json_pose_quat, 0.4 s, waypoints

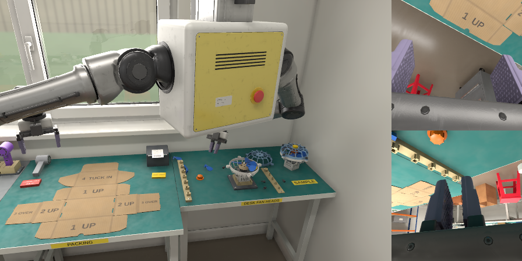R 348 -238 908, -22 42 -88, -78 -61 -9, 15. L 360 479 1099, 0 0 -100, 0 -100 0, 94. Base. Camera -605 426 1540, 79 -46 -41, -49 -87 3
{"right": {"position": [0.348, -0.238, 0.908], "rotation": [0.145, -0.877, 0.415, 0.194], "gripper": 0.015}, "left": {"position": [0.360, 0.479, 1.099], "rotation": [0.001, -1.000, 0.000, 0.000], "gripper": 0.094}, "base": [0.000, 0.000, 0.000]}

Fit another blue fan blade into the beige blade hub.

{"right": {"position": [0.417, -0.178, 0.864], "rotation": [0.249, -0.929, 0.134, 0.238]}, "left": {"rotation": [0.000, -1.000, 0.000, 0.000]}}
